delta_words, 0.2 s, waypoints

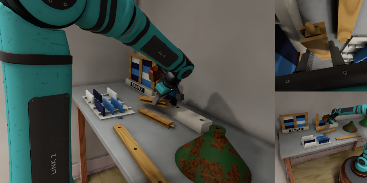R 112 299 826, -28 83 48, -74 14 -66, 34. Base. Camera 371, 1 30 95, 100 -5 0

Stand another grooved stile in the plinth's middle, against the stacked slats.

R right 8 up 26 near 10 tipnear 3 ccw 7 tipright 10 close 10 B500500500
